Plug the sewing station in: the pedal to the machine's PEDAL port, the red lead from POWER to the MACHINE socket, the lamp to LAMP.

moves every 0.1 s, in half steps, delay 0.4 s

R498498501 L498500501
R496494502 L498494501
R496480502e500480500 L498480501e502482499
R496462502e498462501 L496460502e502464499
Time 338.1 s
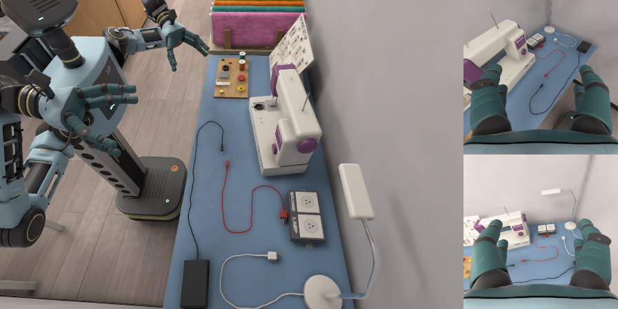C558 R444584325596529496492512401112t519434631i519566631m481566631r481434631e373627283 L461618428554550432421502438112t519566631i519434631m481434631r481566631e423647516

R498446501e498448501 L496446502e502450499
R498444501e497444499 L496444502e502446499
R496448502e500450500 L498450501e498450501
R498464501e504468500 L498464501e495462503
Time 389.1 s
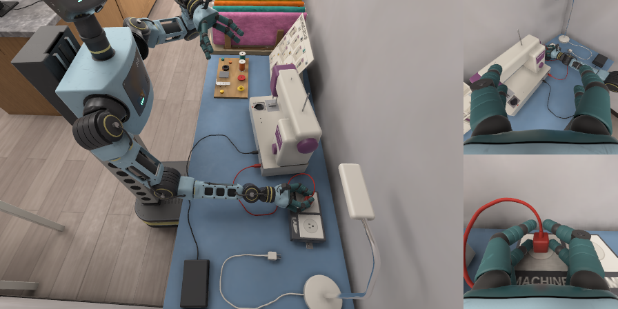C558 R570697327599512495495496400021t518480631i519516630m481522630r481478630e440676332 L492605427560550437427502432112t519566631i519434631m481434631r481566631e447634512

R434480478439490521500
R450490470433488522500i500499500
R462494463431488523500
R469494462429486524500
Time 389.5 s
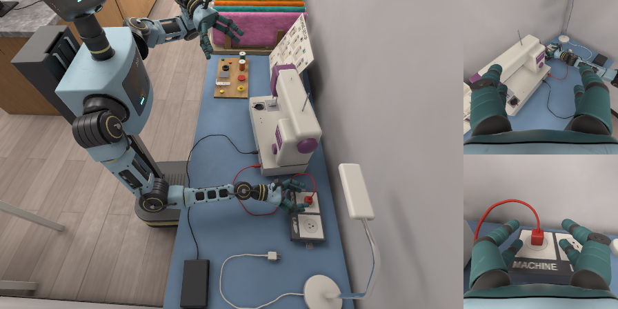C558 R561692326599515494496483401062t518461631i519539631m481539631r481461631e431676319 L492605427560550437427502432112t519566631i519434631m481434631r481566631e447634512

R470494460430486526500
R470494460430484526500
R470494460432482525500
R470494461433480527500e507426453
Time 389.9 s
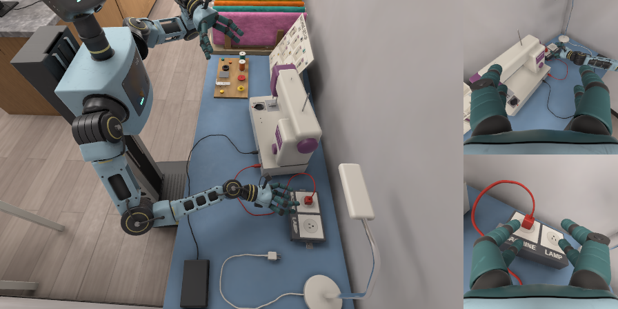C558 R551690322597525492506447415060t518462631i519538631m481538631r481462631e427665299 L492605427560550437427502432112t519566631i519434631m481434631r481566631e447634512

R470494461434478528500
R470496461434476528500
R470498461436474529500
R471502463438472528500
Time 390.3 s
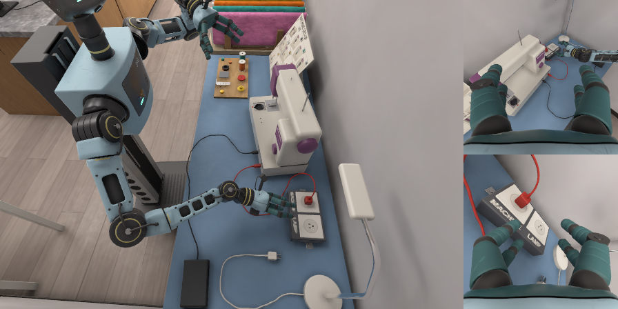C558 R546689315593535488523419445060t518462631i519538631m481538631r481462631e427653289 L492605427560550437427502432112t519566631i519434631m481434631r481566631e447634512

R472504465439470530500
R474508464439470530500
R475510466439468530500
R476510467442466531500
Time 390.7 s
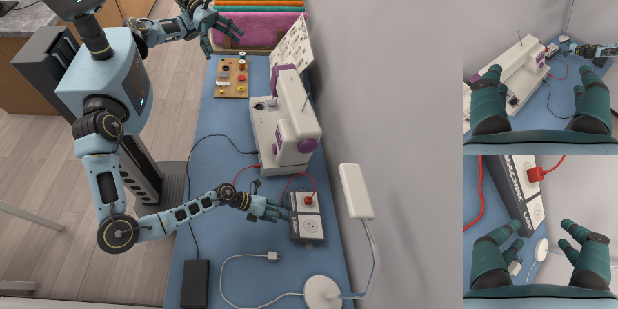C558 R540689308588545485543411485060t518462631i519538631m481538631r481462631e428641282 L492605427560550437427502432112t519566631i519434631m481434631r481566631e447634512

R474512468442466531500
R474514468444464532500
R474516468444462532500
R475514470447460533500
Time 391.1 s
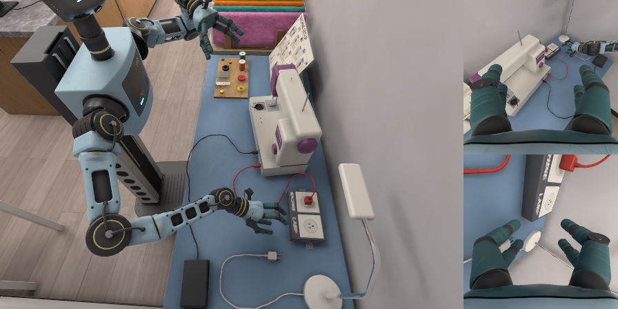C558 R536691302582554482557422527060t518462631i519538631m481538631r481462631e427634280 L492605427560550437427502432112t519566631i519434631m481434631r481566631e447634512

R474514468447460533500
R474514468448458534500
R475514470450456533500
R475514470452456534500
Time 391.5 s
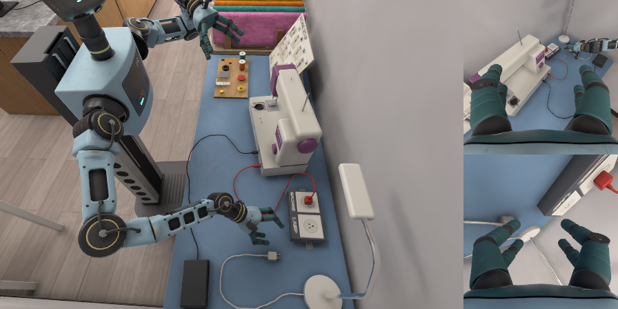C558 R531694296575562479560449562060t518462631i519538631m481538631r481462631e426630278 L492605427560550437427502432112t519566631i519434631m481434631r481566631e447634512

R476512472454458533500
R480510475460464530500
R483508480466468525500
R484506483475476520500
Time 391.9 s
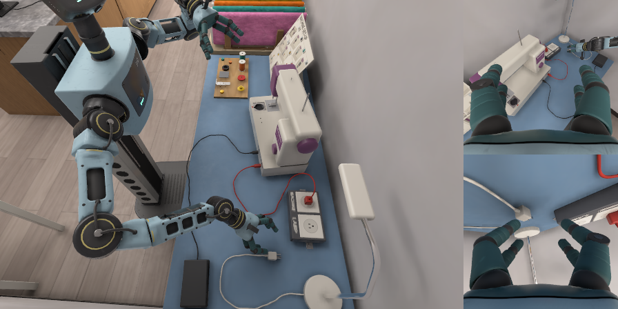C558 R527697291567570476547484587060t518462631i519538631m481538631r481462631e425627277 L492605427560550437427502432112t519566631i519434631m481434631r481566631e447634512

R487504489481482515500
R492502493489490508500
R496502497
R499500498498498501500
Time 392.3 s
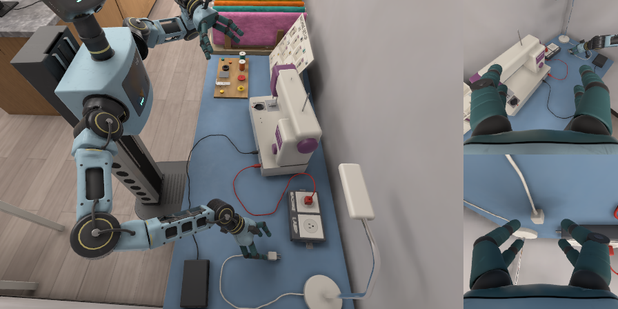C558 R523699286560575473525515596060t518462631i519538631m481538631r481462631e425626277 L492605427560550437427502432112t519566631i519434631m481434631r481566631e447634512

R500500500
hold
hold
hold
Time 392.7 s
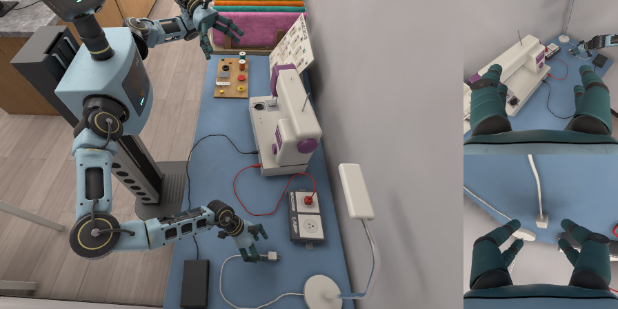C558 R522700284557577471516524596060t518462631i519538631m481538631r481462631e425626277 L492605427560550437427502432112t519566631i519434631m481434631r481566631e447634512

hold
hold
R497498504
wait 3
R507500496506500511500t500505500i500495500m500495500r500505500
R515502490512498523500
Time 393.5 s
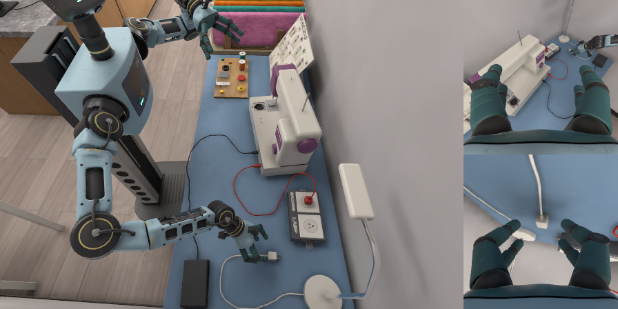C558 R522700284557577471516524596060t518462631i519538631m481538631r481462631e425626277 L492605427560550437427502432112t519566631i519434631m481434631r481566631e447634512

R526504484521498536500t500505500i500495500m500495500r500505500
R534506482529496546500t500505500i500495500m500495500r500505500
R537512485532494548500t500505500i500495500m500495500r500505500
R533522489531494547500t500505500i500495500m500495500r500505500
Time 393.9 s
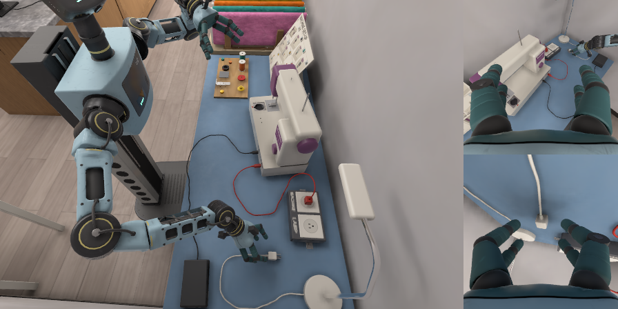C558 R522700284556578472515524596059t518463631i519537631m481538631r481463631e425627277 L492605427560550437427502432112t519566631i519434631m481434631r481566631e447634512

R522536495524494537500t500505500i500495500m500495500r500505500
R511546499516496526500t500505500i500495500m500495500r500505500
R502544499507498514500t500505500i500495500m500495500r500505500
R497534499504500507500t500505500i500495500m500494500r500505500
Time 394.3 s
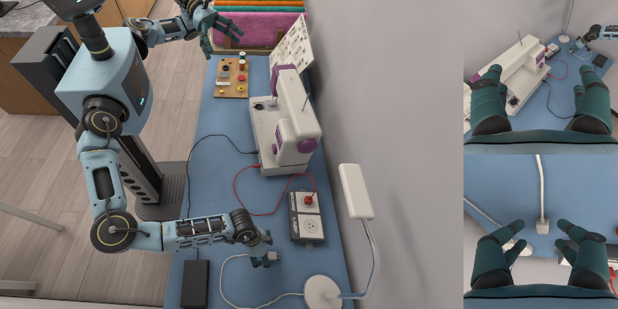C558 R527703280534593486509512599046t518469631i519532631m481532631r481469631e435631282 L492605427560550437427502432112t519566631i519434631m481434631r481566631e447634512

R497518499t500505500i500495500m500494500r500505500
Rt500505500i500495500m500494500r500505500
Rt500505500i500495500m500494500r500505500
Rt500505500i500495500m500494500r500505500
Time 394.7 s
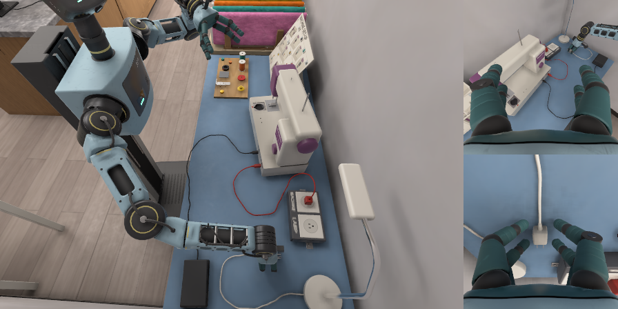C558 R530710280517599499505500600035t518475631i519526631m481526631r481474631e447637290 L493605427560550437427502432112t519566631i519434631m481434631r481566631e447634512

Rt500505500i500495500m500499500r500502500
Rt500505500i500495500r500500499
Rt500505500i500495500r500500499
Rt500505500i500495500
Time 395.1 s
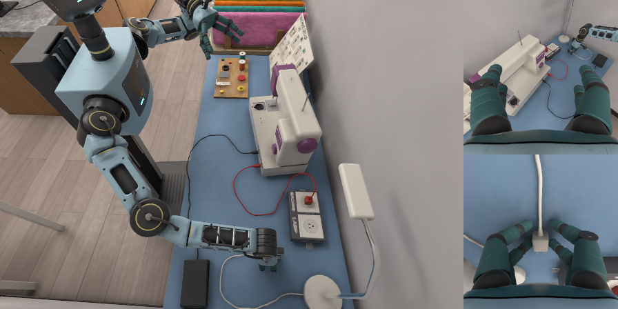C558 R530713280515599499505500600024t518481631i519521631m481520631r481479631e448638292 L492605427560550437427502432112t519566631i519434631m481434631r481566631e447634512

Rt500505500i500495500
Rt500505500i500495500
Rt500505500i500495500r500499500
Rt500505500i500495500
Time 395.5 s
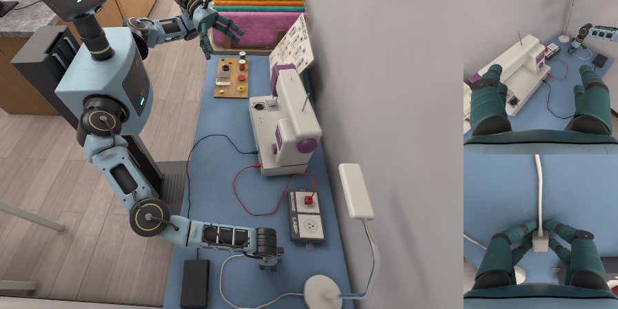C558 R530713280516599499505500600012t518487631i519515631m481520632r481479631e448638292 L492605427560550437427502432112t519566631i519434631m481434631r481566631e447634512

Rt500506500i500494500
Rt500507499i500493499
Rt500509496i500487494m500488496r500511497
Rt500524485i500466477m500465482r500533484
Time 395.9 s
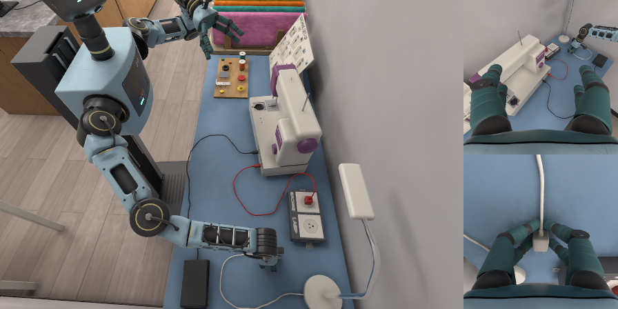C558 R530713280516599499505500600003t518492631i519511631m481520632r481479631e448638292 L492605427560550437427502432112t519566631i519434631m481434631r481566631e447634512

Rt500535472i500452456m500452463r500548466
Rt500538468i500450449m500450456r500550459
Rt500537469i500451450m500450456
R496496502t500534473i500453456m500452461r500546465
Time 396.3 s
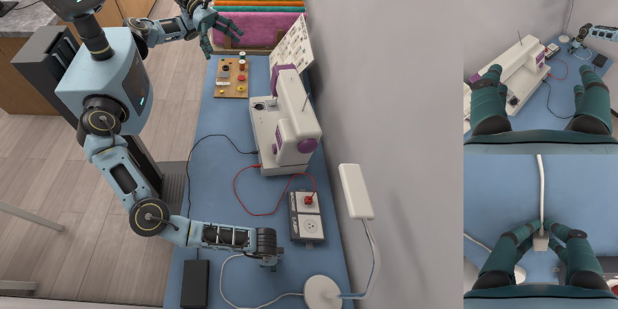C558 R530712280515599499505500600001t518493633i519511633m481519631r481479631e448638292 L492605427560550437427502432112t519566631i519434631m481434631r481566631e447634512

R498476501499504498500t500528480i500460466m500457470r500541473
R498452501502510495500t500526482i500462470m500460473r500539476
R502422504506522490500e476466472
R503406505510534485500t500527481i500460467m500458471r500541474
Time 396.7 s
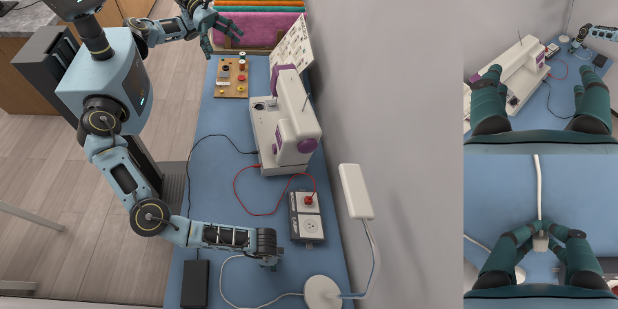C558 R530713280515599499505500600000t519497630i519507631m481516631r481482630e448638292 L492605427560550437427502432112t519566631i519434631m481434631r481566631e447634512

R507412510515546481500t500530477i500457461m500454465r500545468
R511430512519554476500t500533473i500454454m500452459r500548462
R515448515523558474500t500534472i500453452m500451457r500549460
R515460515524558474500
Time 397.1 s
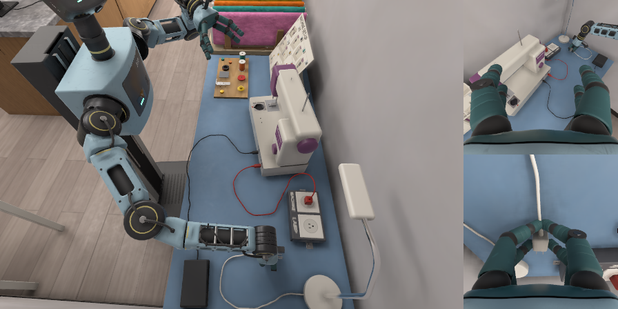C558 R530706280518598499511499599000t519497630i519507631m481517631r481481630e446636289 L493605427560550437427502432112t519566631i519434631m481434631r481566631e447634512

R514468518524556474500
R514472518524556474500
R517472518527556474500
R517472518530556475500
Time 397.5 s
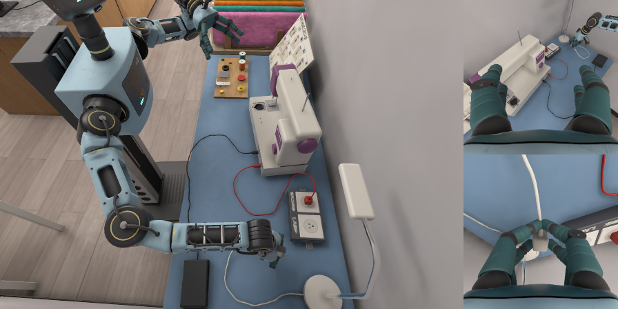C558 R533693282531595501540486591000t519497630i519507631m481516631r481482630e439631284 L492605427560550437427502432112t519566631i519434631m481434631r481566631e447634512

R517472518533554473500
R518472517533554473500
R518472517536552474500
R517472518538550473500
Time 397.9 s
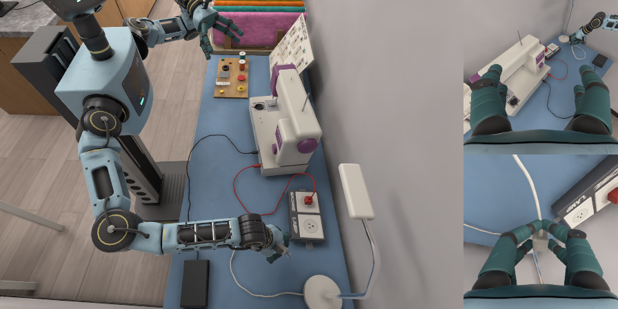C558 R536688284546589501564466569000t519497630i519507631m481516631r481482630e434629281 L492605427560550437427502432112t519566631i519434631m481434631r481566631e447634512

R517472518540548472500
R517474520541546471500
R519476519544544472500
R519478519547542473500
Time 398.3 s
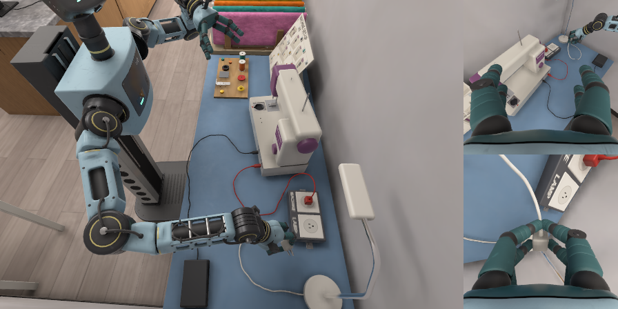C558 R540683287560580500575444536000t519497630i519507631m481516631r481482630e431628280 L492605427560550437427502432112t519566631i519434631m481434631r481566631e447634512

R519482519547540473500
R520486521549540472500
R523492522550538471500e503520505
R523496522550536471500
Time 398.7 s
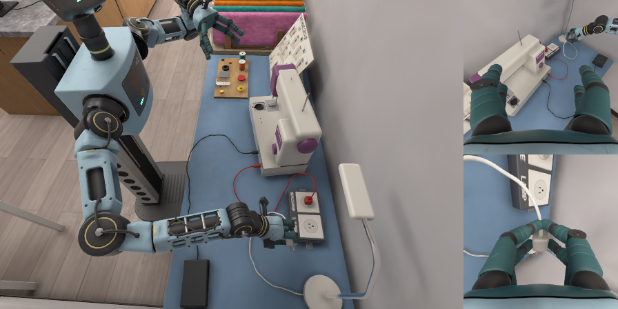C558 R544678290572569499569428499000t519497630i519507631m481516631r481482630e429628279 L492605427560550437427502432112t519566631i519434631m481434631r481566631e447634512

R524500524553532472500
R524502524555530471500
R526504524555528471500
R527504526557528470500
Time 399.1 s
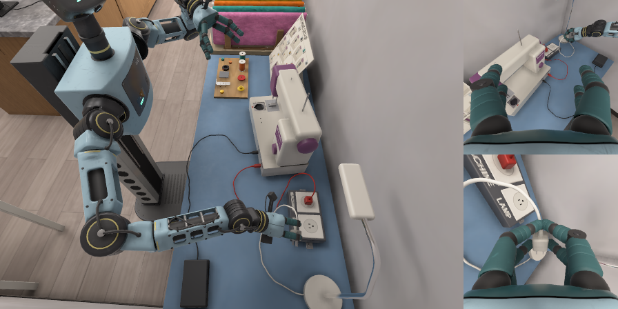C558 R548676293583556498551423462000t519497630i519507631m481516631r481482630e429630279 L492605427560550437427502432112t519566631i519434631m481434631r481566631e447634512

R529504525558526472500
R529504525558522472500
R533506523558520472500
R534510521555518471500
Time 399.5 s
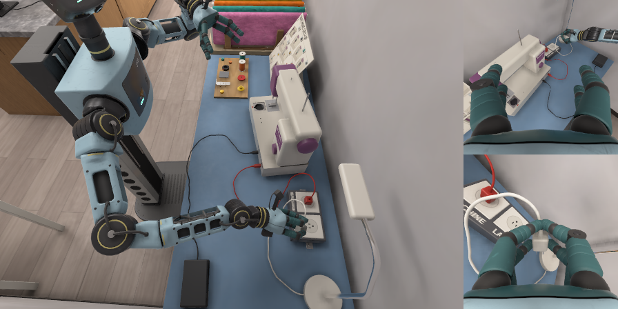C558 R554676298591542498529434431000t519497630i519507631m481516631r481482630e430639282 L492605427560550437427502432112t519566631i519434631m481434631r481566631e447634512

R536514517550516474500
R538516512542512478500
R535516506532508483500
R529514503525506487500
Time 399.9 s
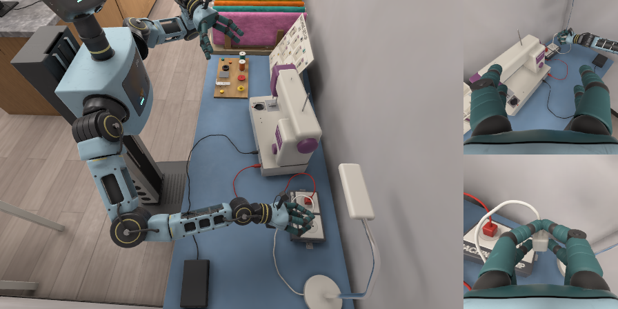C558 R560676302596527497509459409000t519498630i519507631m481516631r481482630e431655291 L492605427560550437427502432112t519566631i519434631m481434631r481566631e447634512

R517508502
R508504503507502496500
Rt500531475i500455456m500452460r500547463
R498500501t500527480i500459465m500457469r500542471
